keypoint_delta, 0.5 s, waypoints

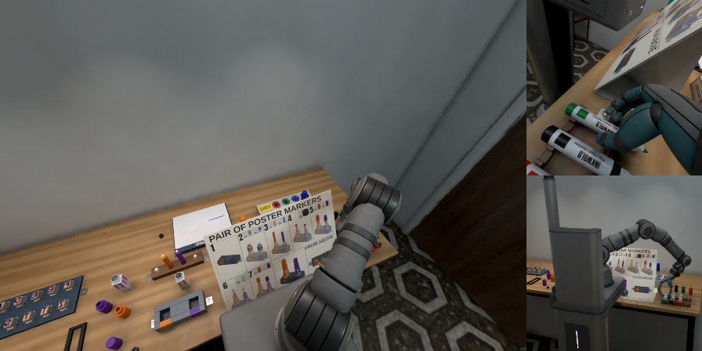R 316 726 386, 27 90 -35, -92 14 -35, 28, tips 13 19 104, 20 59 105, 5 60 106. Base. Camera 763, 0 69 72, 100 0 0

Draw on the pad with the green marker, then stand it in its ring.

R502512498496501499505500502t500500500i500500500m500501500 B500500500
